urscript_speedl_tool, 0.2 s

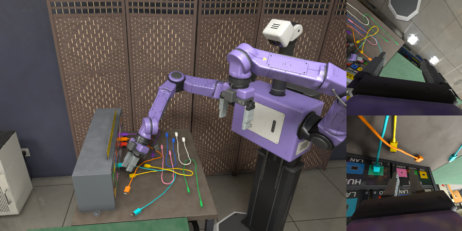R -196 737 927, -48 79 -39, 64 1 -77, 30. L 214 411 778, 0 100 0, 59 0 -81, 94. Camera 821, 1 46 89, 100 -1 0

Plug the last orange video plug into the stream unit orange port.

speedl(in_tool([-0.033, 0.060, 0.025, -0.41, 0.00, -0.52]), a=5) # right
rq_move(174) # right
speedl(in_tool([0.000, 0.000, 0.000, 0.00, 0.00, 0.00]), a=5) # left
rq_move(0) # left
